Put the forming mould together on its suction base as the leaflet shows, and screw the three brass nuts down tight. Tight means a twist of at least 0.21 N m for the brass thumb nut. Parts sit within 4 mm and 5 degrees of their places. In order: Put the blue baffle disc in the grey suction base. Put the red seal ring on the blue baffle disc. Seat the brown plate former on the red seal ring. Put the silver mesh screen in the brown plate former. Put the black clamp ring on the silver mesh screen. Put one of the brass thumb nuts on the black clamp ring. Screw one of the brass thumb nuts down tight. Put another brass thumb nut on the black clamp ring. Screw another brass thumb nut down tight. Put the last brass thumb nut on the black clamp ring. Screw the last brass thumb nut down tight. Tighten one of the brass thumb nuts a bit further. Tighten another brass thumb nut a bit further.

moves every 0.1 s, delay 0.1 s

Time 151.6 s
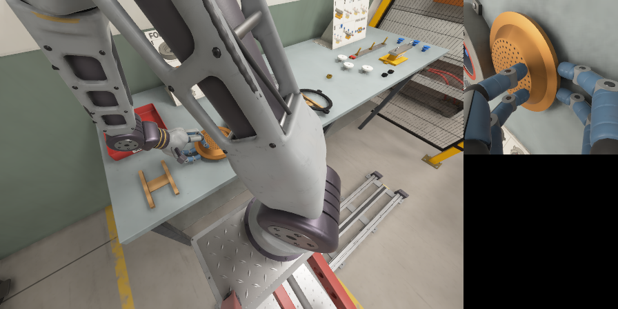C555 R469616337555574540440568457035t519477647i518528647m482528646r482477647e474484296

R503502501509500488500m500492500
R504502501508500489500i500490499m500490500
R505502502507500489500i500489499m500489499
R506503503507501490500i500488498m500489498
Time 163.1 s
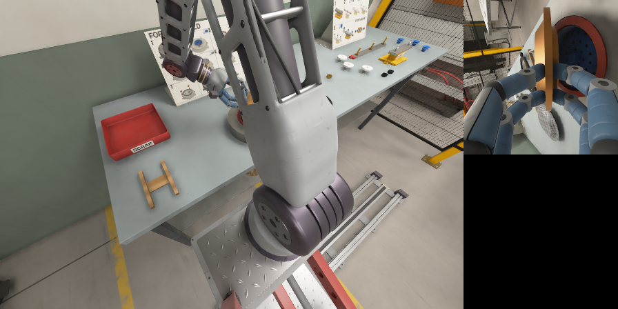C555 R511590377586551499449586501001t519501643i518518644m482519645r482500642e493487326

R502502499t500499500i500500501m500500501r500500501
R504501499499501502500i500500499m500501500r500499500
R503504499500501503500t500499500i500500499r500498500
R500509499500500504500t500499500i500499499m500499499
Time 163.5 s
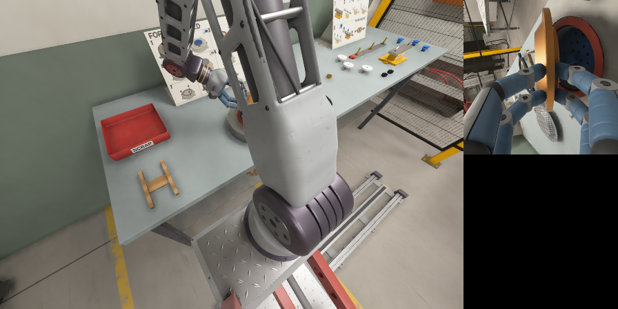C555 R511591377585552498448585501005t519500643i518521645m482522646r482500642e493487326

R497514499500500506500t500496500i500501500m500500499r500496500
R497517499500500507500t500487502i500505501m500505500r500489502
R498518500499500507500t500477503i500509501m500509500r500481504
R498518500499500507500t500482503i500509501m500509500r500483504
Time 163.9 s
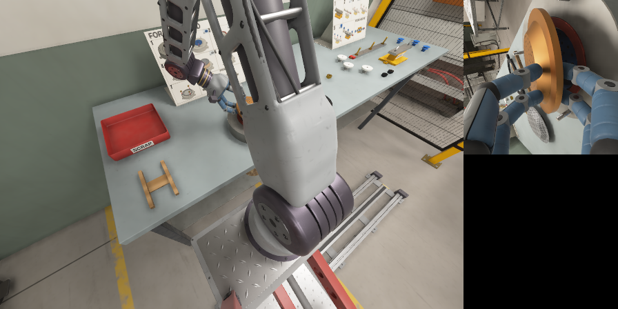C555 R509598377580559499441580501020t519492644i518528646m482528646r482493643e493488326

R498515500500500507500i500506501m500506500r500488503
R497511500500500507500i500502500r500494501
R496507500500500507500m500499500
R496505500500500506500r500498500
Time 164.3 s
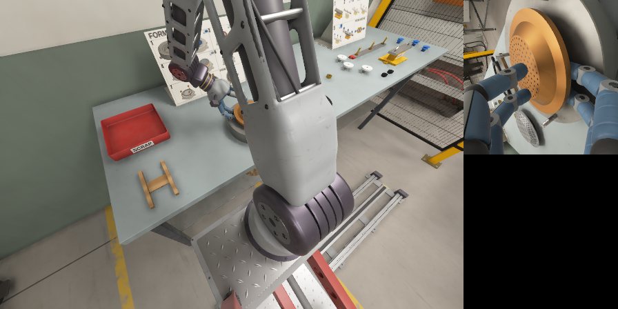C555 R508603377574567498433574501038t519477646i518532646m482533646r482479646e493488328

R497503500500500505500m500501500
R497502500500500505500i500502501m500501501
R497501500500500505500
R497501500500500505500i500503501
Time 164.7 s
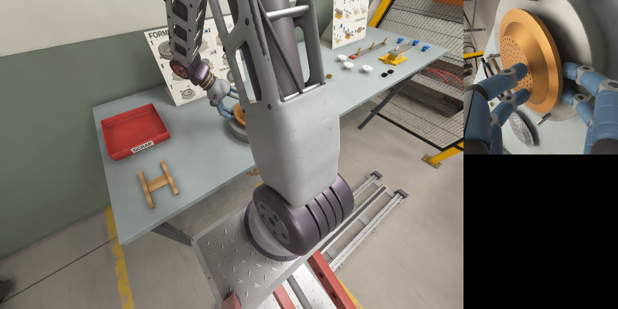C555 R506605377569572499428569501038t519477646i518532646m482532646r482477646e495487326

R496501500500500505500i500503501
R496500499500500505500i500504501
R496498500500500506500
R496495500500501507500
